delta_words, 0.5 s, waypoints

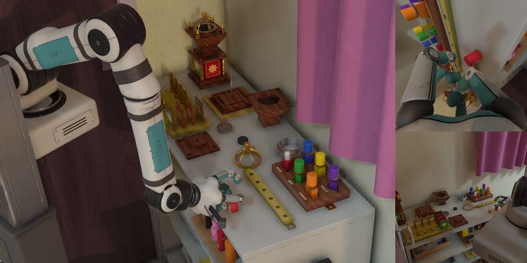R 4 1060 1278, 63 53 57, -76 26 60, 33, tips 0 -28 146, -22 7 87, -9 -14 111, -17 23 147, -39 -13 146. Base. Camera 1115, -4 55 83, 100 8 0

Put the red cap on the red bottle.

R down 32 tipnear 1 ccw 1 open 2t500500500i501499506m498498493r500500500l500500500
